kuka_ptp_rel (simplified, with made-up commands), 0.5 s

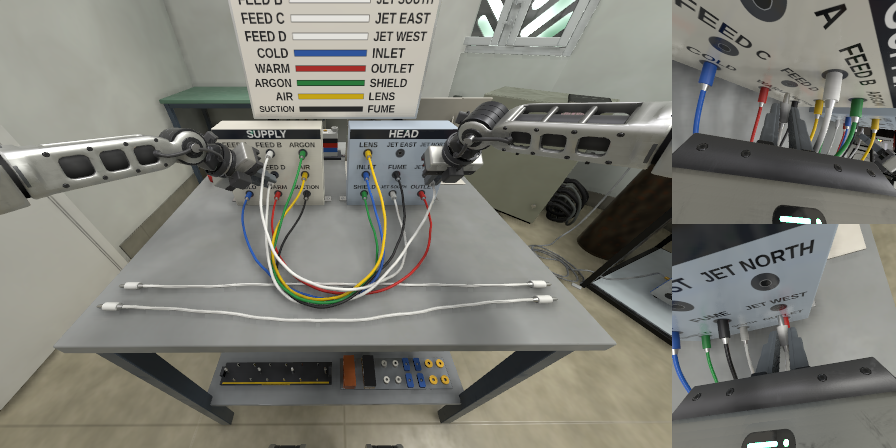R joints 106 40 -114 78 -100 52 -135, 648 -253 114, 57 0 -82, 0 -100 0, 13. L joints 95 44 -103 79 -76 33 -139, 646 177 113, 58 -48 -66, 1 -81 59, 13. Torso joints 342. Base. Head 0 40. Camera 125 0 405, 76 0 -64, 0 -100 0

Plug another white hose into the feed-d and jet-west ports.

R: PTP_REL {A1 -0.83, A2 -2.45, A3 1.39, A4 -5.64, A5 5.73, A6 3.27, A7 -6.05}
R: GRIP(0.0)
L: PTP_REL {A1 -1.08, A2 -1.25, A3 1.45, A4 -2.97, A5 2.06, A6 1.03, A7 -3.37}
L: GRIP(0.0)
